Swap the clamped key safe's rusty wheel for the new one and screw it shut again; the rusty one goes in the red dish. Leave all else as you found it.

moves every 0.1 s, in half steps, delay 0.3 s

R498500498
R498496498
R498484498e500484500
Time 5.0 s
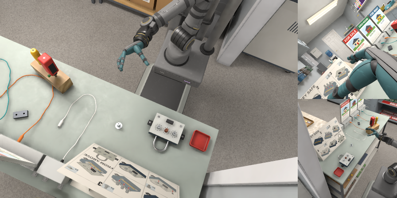C567 R502676356524495403403500475081t513490603i518589604m503590605e579662449

R498466500e500466500
R498448500e502452500
R498440500e502450502
R498442498e502450502
R498446498e502450502
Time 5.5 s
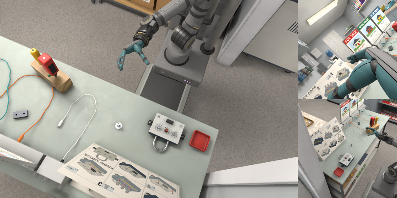C567 R502673356525495403403500475081t513490603i518589604m503590605e579660449

R498450498e500450500
R498452500e500450500
R498452500e500450500
R498456500e500450500
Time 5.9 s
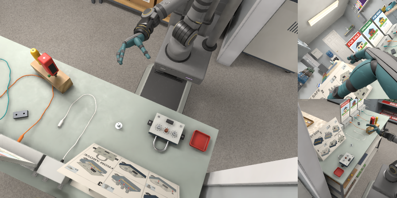C567 R502663356525496403403500475081t513490603i518589604m503590605e580651450

R498466498e498452498
hold
hold
hold
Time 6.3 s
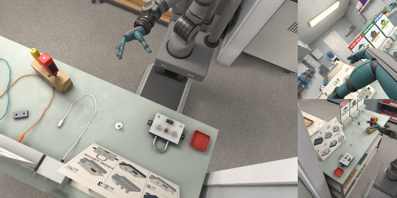C567 R502654356525495403403500475081t513490603i518589604m503590605e580642450

hold
hold
hold
B501495499
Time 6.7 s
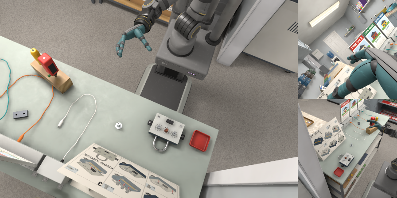C567 R502652356524495403403500476081t513490603i518589604m503590605e579638449

B503483498
B506468496
B509455494
B511446493
B512441493
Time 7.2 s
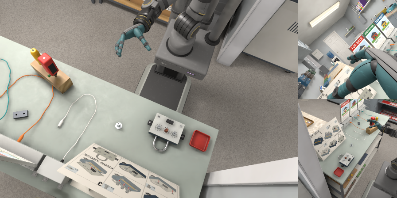C567 R500652356524496403403500476081t513490603i518589604m503590605e577638450

B512441493
B511445493
B509454494
B507467495
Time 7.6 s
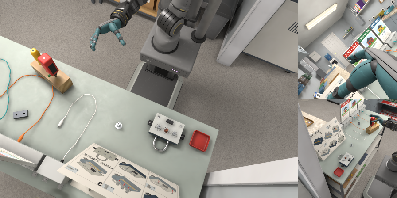C567 R473652361522495403402500478081t513490603i518589604m503590605e549638454

B504482498
hold
hold
hold
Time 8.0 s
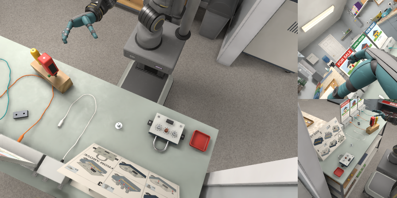C567 R454652365521495402402500479081t513490603i518589604m503590605e536638456

hold
hold
R496500499
R490502500
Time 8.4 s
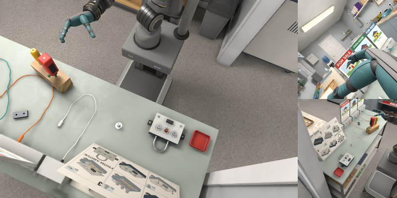C567 R454652365521495402402500479081t513490603i518589604m503590605e535638456

R476504499502500502500
R457508502504500503500e465486483
R438516504507500505500e448484475
R422526505511500508500e436482465
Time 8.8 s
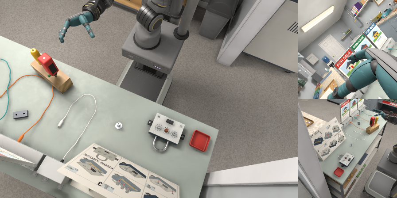C567 R453652366521495402402500479081t513490603i518589604m503590605e534638456

R407538508516500511500e426482451
R398550510524502515500e421484437
R395564514533500521500e417490424
R397574516542498527500
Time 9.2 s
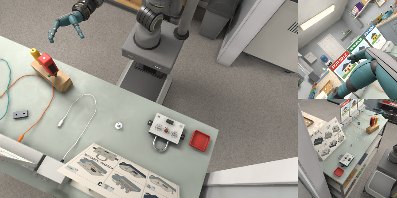C567 R442655366521501402402497479081t513490603i518589604m503590605e526635451

R403580517551494533500
R413580517560490537500e432520391
R425574516567484540500e444532385
R445560509575478542500e459540380
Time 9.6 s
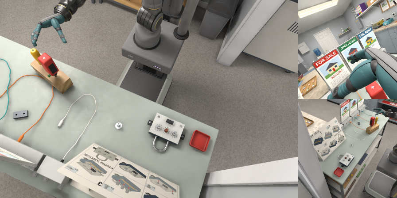C567 R424667369521523405404488476081t513490603i518589604m503590605e512633438

R460546504579474542500e472548384
R476532495579470542500e485552391
R489520485578468540500e496558399
R500508478574466535500e504558409
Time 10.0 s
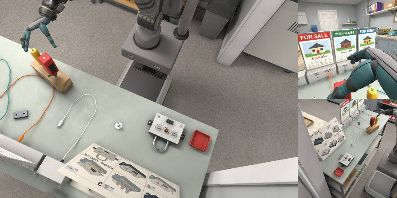C567 R412681372519564426411479459081t513490603i518589604m503590605e501638418

R507502473569468532500e509556422
R514498470562472527500e513550435
R516496473551476520500e514542450
R515494478538482516500e511532464
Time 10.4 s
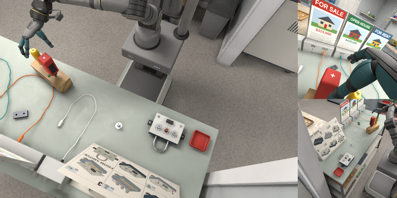C567 R409686371510594467427485434081t513490603i518589604m503590605e499648400

R509496485523488509500
R505498493511494504500
hold
hold
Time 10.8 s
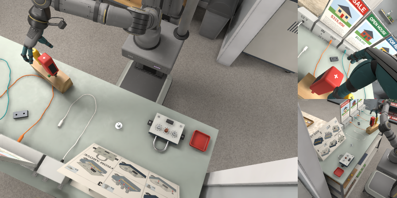C567 R412685368500600497438497421081t513490603i518589604m503590605e501656390

hold
R498500500
hold
hold
R498500500
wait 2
R500514502
R501530504502500498500
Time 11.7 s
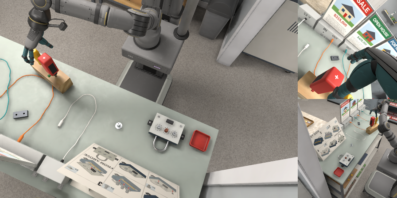C567 R412685367499600500440499420081t513490603i518589604m503590605e502657389

R503548505
R502558502
R500564500e507518483
R500564500e506520483
R500556500
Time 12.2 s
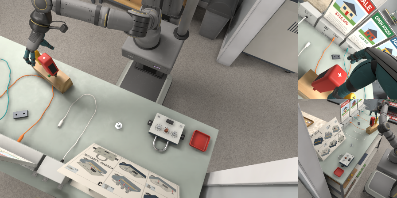C567 R412689368500600500440500420081t513490603i518589604m503590605e502657388

R500544502
R500526502
hold
hold
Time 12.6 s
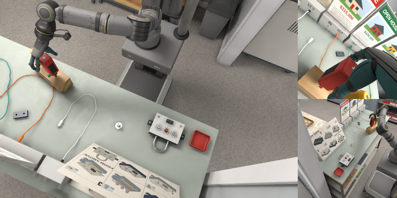C567 R412701368500600501440500420081t513490603i518589604m503590605e504660386

hold
hold
hold
Rt500510501i500499500m500488500
Rt499516502i501489503m500484501
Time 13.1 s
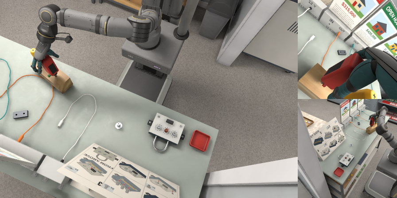C567 R413704368500600501440500420081t513490603i518589604m503590605e504661385

Rt499530502i501484503m499485500
Rt499526501i501484503m500488501
Rt500522499i500484501m500488500
Rt501522497i499484500m500489500
R498500498t502525496i499484499m500489500
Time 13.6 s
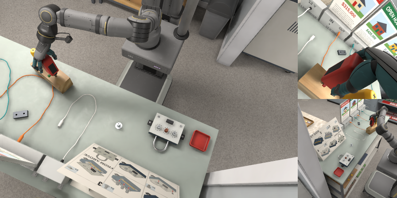C567 R413704368500600501440500420058t512506606i519579607m503575606e504661385

Ri499484498m500488499
Rt502525495i499484498
hold
hold
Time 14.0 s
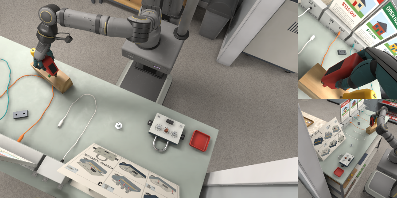C567 R413704368500600501440501420037t510516607i519566608m503566607e504661385

R500480502
R500456502
R500424502e495484513
R504404501e494480517
R522406494e512480513
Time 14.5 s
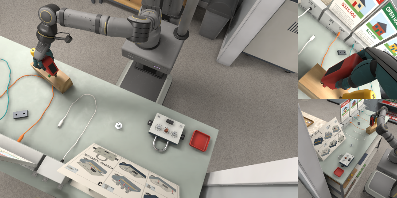C567 R412703368500600501440501420037t510516607i519565608m503566608e504661385

R548422483e537480507
R583454472e576488495
R608482462e604498490
R623498457e618508489
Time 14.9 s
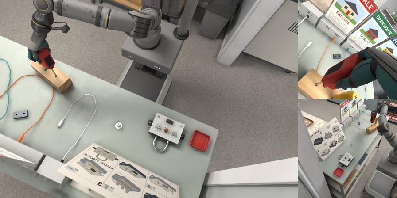C567 R416686367500600501440500420037t510516607i518565608m503566608e506657388

R627504456e622518494
R627506456e618526499
R627508456e615534505
R627508456e610540510
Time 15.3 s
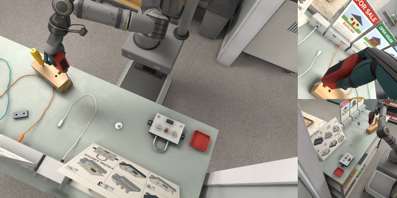C567 R433684361499600501440500420037t510516607i518565608m503566608e519657387

R627506456e605546517
R627506456e597548524
R627506456e592552529
R625506456e583550533
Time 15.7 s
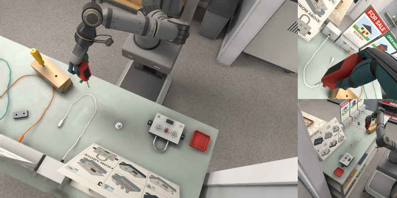C567 R456686354499600500440500420037t510516607i518565608m503566608e540662387

R625506456e576552536
R625506458e568552538
R625506458e560550538
R625506458e551548539
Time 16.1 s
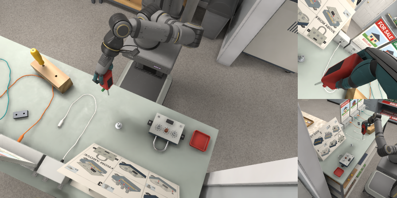C567 R478687346499600501440500420037t510516607i518565608m503566608e557671392

R625504456e544544537
R625504456e538542536
R623504457e530534533
R618506459e523528527
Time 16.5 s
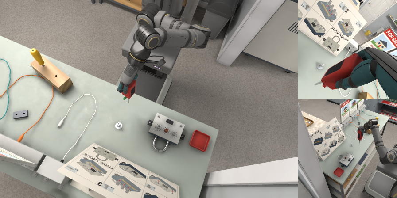C567 R501688339499600501440500420037t510516607i518565608m503566608e568680399

R612504461e516524520
R590504467e511516515
R566502477
R535500487
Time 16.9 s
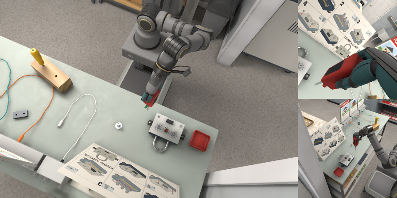C567 R523690331499600501440500420037t510516607i518565608m503566608e574687405

hold
hold
hold
hold
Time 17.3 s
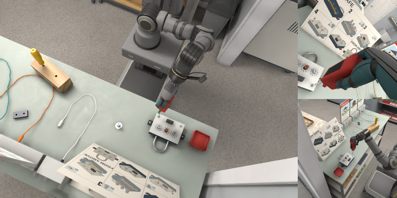C567 R535690327499600501440500420037t510516607i518565608m503566608e575689407

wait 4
R496510501
R496524501
R496532499
R498528500
R498522500
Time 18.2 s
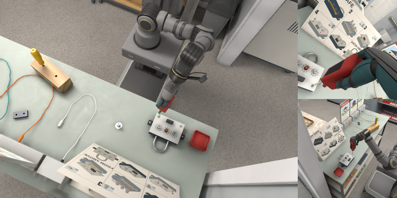C567 R534691327500600501440500420037t510516607i518565608m503566608e575689407

R498518502
hold
R498512500
R498512498
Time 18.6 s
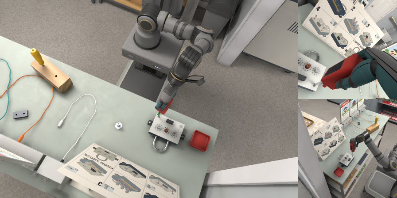C567 R534696327500600500440500420037t510516607i518565608m503566608e576692408

hold
hold
hold
hold
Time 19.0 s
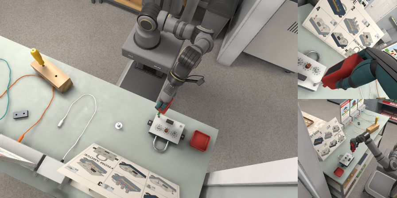C567 R534696327500600500440500420037t510516607i518565608m503566608e577692408

hold
hold
R496508497
hold
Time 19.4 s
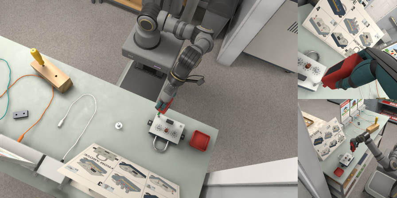C567 R534696327500600500440500420037t510516607i518565608m503566608e577692408

hold
R498508500
hold
R498508500
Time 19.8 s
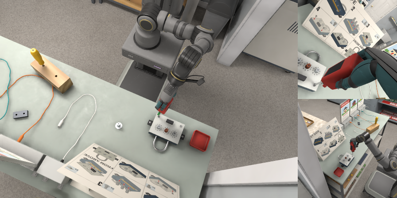C567 R534696327500600500440500420037t510516607i518565608m503566608e577692408

hold
hold
hold
hold
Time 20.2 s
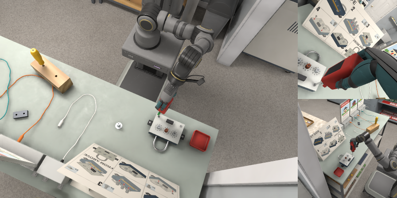C567 R534696327500600500440500420037t510516607i518565608m503566608e577692408

R496508497
hold
hold
R498508500
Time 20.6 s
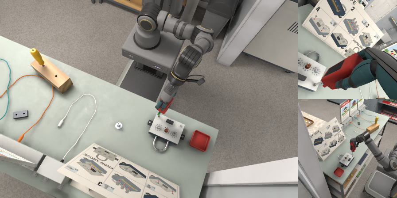C567 R534695327500600500440500420037t510516607i518565608m503566608e577692408

hold
hold
hold
hold
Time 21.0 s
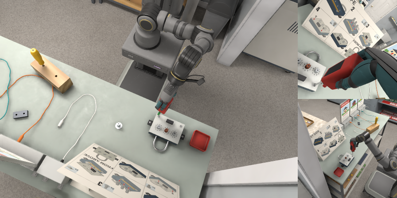C567 R534695327500600500440500420037t510516607i518565608m503566608e576692408

hold
hold
hold
hold
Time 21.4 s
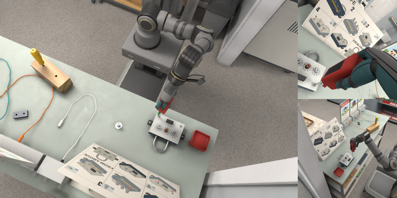C567 R534695327500600500440500420037t510516607i518565608m503566608e576692408

hold
hold
R496508499
R496496499
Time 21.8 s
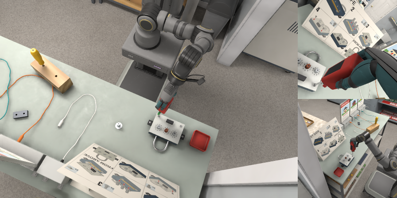C567 R534695327500600500440500420037t510516607i518565608m503566608e576691408

R500480498e495494493
R514468493
R531460486
R560472475
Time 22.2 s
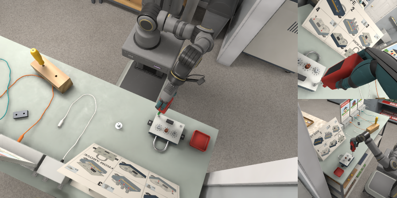C567 R534695327500600500440500420037t510516607i518565608m503566608e576691408

R585486464
R598496460
R595500462
R576500468
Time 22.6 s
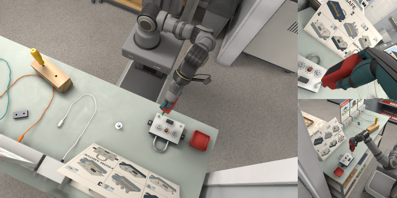C567 R539690325500600501440500420037t510516607i518565608m503566608e575689407

R554498476
R527498487
hold
R502498500
